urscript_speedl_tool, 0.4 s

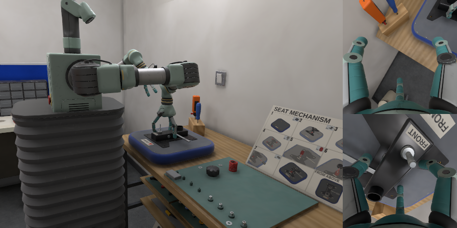R -16 396 1212, -1 100 -2, -62 1 79, 102, tips 0 -73 147, 43 29 145, -45 27 147. L -84 213 1503, 59 81 -4, -4 -1 -100, 142, tips 0 82 147, 71 -41 147, -71 -41 147. Base. Camera 479, 1 24 97, 100 -3 0

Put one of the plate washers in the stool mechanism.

speedl(in_tool([0.000, 0.000, 0.000, 0.00, 0.00, 0.00]), a=5) # right
rq_move(72) # right
set_thumb([0.000, 0.022, 0.001]) # right
set_index([-0.005, -0.002, 0.002]) # right
set_middle([-0.003, 0.001, 0.000]) # right
speedl(in_tool([0.000, 0.000, 0.000, 0.00, 0.00, 0.00]), a=5) # left
rq_move(0) # left
set_thumb([0.000, 0.000, 0.000]) # left
set_index([0.000, 0.000, 0.000]) # left
set_middle([0.000, 0.000, 0.000]) # left
set_base([0.000, 0.000, 0.000])
